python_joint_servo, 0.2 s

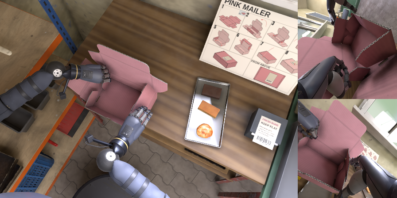R joints 28 21 -72 115 -29 -87 75, 475 -18 94, 45 -1 -89, 89 -4 45, 96, tips 15 -12 123, 20 105 124, 4 106 126, -12 106 122, -28 105 102. L joints 28 42 -36 87 83 -41 -85, 605 212 68, 59 -5 -81, -12 98 -15, 0, tips 17 -40 103, 20 -52 105, 7 -44 68, -10 -41 60, -22 -41 55. Torso joints 767. Base. Camera 289 -228 981, 31 22 -93, 46 -89 -6
right.servo_j([0.484, 0.360, -1.262, 2.010, -0.506, -1.517, 1.317])
right.gripper.move(0.096)
right.move_thumb(0.015, -0.012, 0.123)
right.move_index(0.020, 0.105, 0.124)
right.move_middle(0.004, 0.106, 0.126)
right.move_ring(-0.012, 0.106, 0.122)
right.move_little(-0.028, 0.105, 0.102)
left.servo_j([0.488, 0.738, -0.631, 1.519, 1.441, -0.723, -1.479])
left.gripper.move(0.000)
left.move_thumb(0.017, -0.040, 0.103)
left.move_index(0.020, -0.052, 0.105)
left.move_middle(0.007, -0.044, 0.068)
left.move_ring(-0.010, -0.041, 0.060)
left.move_little(-0.022, -0.041, 0.055)
torso.move(0.767)
base.move(0.000, 0.000, 0.000)

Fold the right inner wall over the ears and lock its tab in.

right.servo_j([0.492, 0.362, -1.265, 1.998, -0.492, -1.497, 1.307])
right.gripper.move(0.093)
right.move_thumb(0.015, -0.005, 0.124)
right.move_index(0.022, 0.098, 0.125)
right.move_middle(0.004, 0.098, 0.125)
right.move_ring(-0.012, 0.098, 0.122)
right.move_little(-0.028, 0.099, 0.106)
left.servo_j([0.485, 0.724, -0.635, 1.484, 1.452, -0.721, -1.512])
left.move_thumb(0.018, -0.040, 0.105)
left.move_index(0.020, -0.052, 0.107)
left.move_middle(0.007, -0.044, 0.067)
left.move_ring(-0.010, -0.042, 0.060)
left.move_little(-0.021, -0.041, 0.054)
